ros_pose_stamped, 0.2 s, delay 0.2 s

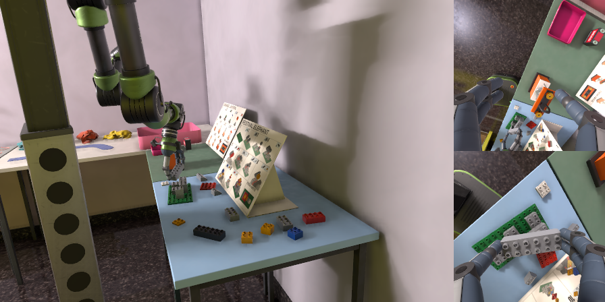R 296 138 103, 16 25 -96, 72 63 28, 90, tips 0 -51 145, 12 55 147, -12 57 147. L 325 613 363, 0 0 -100, 100 8 0, 84, tips 0 51 146, 12 -50 147, -12 -50 147. Base. Camera -111 -1032 492, 47 84 -26, 86 -50 -6
right_pose: {position: {x: 0.2963, y: 0.1376, z: 0.1028}, orientation: {x: 0.403, y: 0.903, z: 0.146, w: 0.023}}
right_gripper: {position: 0.0897}
right_thumb: {thumb_x: 0.0000, thumb_y: -0.0507, thumb_z: 0.1454}
right_index: {index_x: 0.0115, index_y: 0.0553, index_z: 0.1468}
right_middle: {middle_x: -0.0115, middle_y: 0.0570, middle_z: 0.1468}
left_pose: {position: {x: 0.3245, y: 0.6135, z: 0.3632}, orientation: {x: -0.679, y: -0.734, z: -0.001, w: 0.000}}
left_gripper: {position: 0.0838}
left_thumb: {thumb_x: 0.0000, thumb_y: 0.0508, thumb_z: 0.1456}
left_index: {index_x: 0.0115, index_y: -0.0501, index_z: 0.1468}
left_middle: {middle_x: -0.0115, middle_y: -0.0500, middle_z: 0.1468}
base: {forward: 0.0000, left: 0.0000, turn_left: 0.000}

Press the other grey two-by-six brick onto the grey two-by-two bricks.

right_pose: {position: {x: 0.2887, y: 0.1529, z: 0.0796}, orientation: {x: 0.234, y: 0.972, z: 0.027, w: 0.006}}
right_gripper: {position: 0.0747}
right_thumb: {thumb_x: 0.0000, thumb_y: -0.0226, thumb_z: 0.1424}
right_index: {index_x: 0.0115, index_y: 0.0313, index_z: 0.1468}
right_middle: {middle_x: -0.0115, middle_y: 0.0319, middle_z: 0.1468}
left_pose: {position: {x: 0.3245, y: 0.6135, z: 0.3631}, orientation: {x: -0.679, y: -0.734, z: -0.001, w: 0.000}}
left_gripper: {position: 0.0844}
left_thumb: {thumb_x: 0.0000, thumb_y: 0.0508, thumb_z: 0.1453}
left_index: {index_x: 0.0115, index_y: -0.0498, index_z: 0.1467}
left_middle: {middle_x: -0.0115, middle_y: -0.0498, middle_z: 0.1467}
